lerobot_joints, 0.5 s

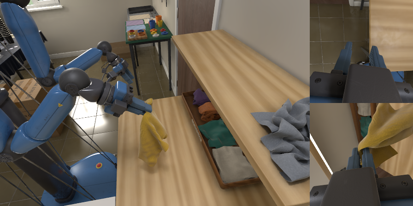R joints -5 -7 138 -4 -79 93, 510 -194 301, 79 0 -62, -62 -1 -79, 9. L joints 16 -12 123 12 -85 -24, 444 271 140, 46 -9 -88, -18 -98 0, 38. Torso joints 737. Base. Camera 512 -598 668, 5 76 -65, 99 -13 -8
{"right_j1.pos": -4.7, "right_j2.pos": -6.9, "right_j3.pos": 138.1, "right_j4.pos": -3.6, "right_j5.pos": -79.3, "right_j6.pos": 93.3, "right_grip.pos": 10, "left_j1.pos": 16.0, "left_j2.pos": -11.9, "left_j3.pos": 122.6, "left_j4.pos": 12.2, "left_j5.pos": -85.3, "left_j6.pos": -24.3, "left_grip.pos": 41, "t1.pos": 737.3, "forward.pos": 0.0, "left.pos": 0.0, "turn_left.pos": 0.0}

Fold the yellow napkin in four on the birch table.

{"right_j1.pos": -4.8, "right_j2.pos": -6.4, "right_j3.pos": 137.3, "right_j4.pos": -3.6, "right_j5.pos": -79.3, "right_j6.pos": 93.3, "right_grip.pos": 6, "left_j1.pos": 15.9, "left_j2.pos": -11.3, "left_j3.pos": 121.8, "left_j4.pos": 12.1, "left_j5.pos": -85.2, "left_j6.pos": -24.2, "left_grip.pos": 41, "t1.pos": 737.3, "forward.pos": -79.7, "left.pos": -0.9, "turn_left.pos": 0.0}
